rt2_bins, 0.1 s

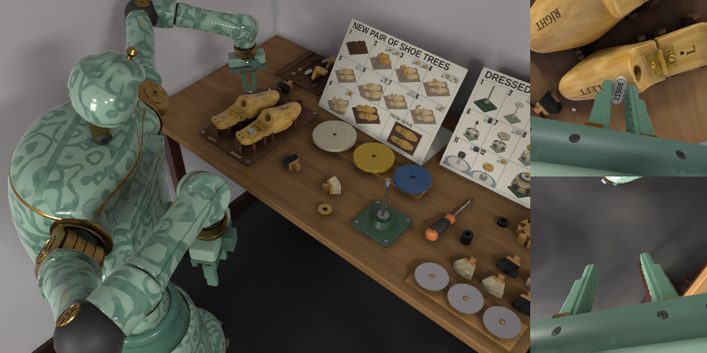R 338 -185 1119, -1 0 -100, 7 100 0, 53. L 270 607 978, 1 0 -100, -96 -27 -1, 16. Base. Camera 563 -780 1982, -13 70 -71, 99 13 -6

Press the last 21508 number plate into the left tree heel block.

0 128 128 128 128 128 128 133 116 118 126 129 129 153 236 128 128 128
